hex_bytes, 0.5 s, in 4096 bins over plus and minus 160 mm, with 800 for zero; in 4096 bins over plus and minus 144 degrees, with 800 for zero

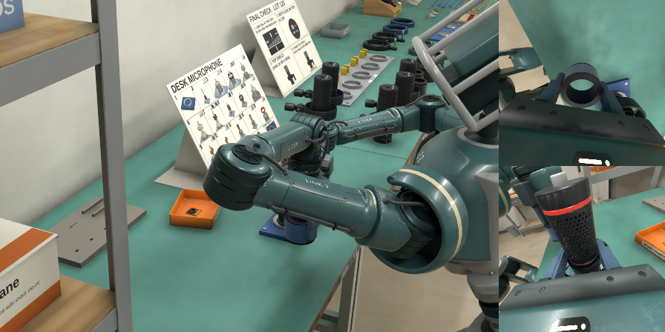R 117 699 1351, -41 25 -88, -91 0 42, 53. L 125 708 1210, 0 100 -1, -59 1 81, 63. Base. Camera 795, 1 43 90, 100 -3 0

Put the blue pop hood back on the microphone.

8008008008008008009A67A1894385800800800840800800800
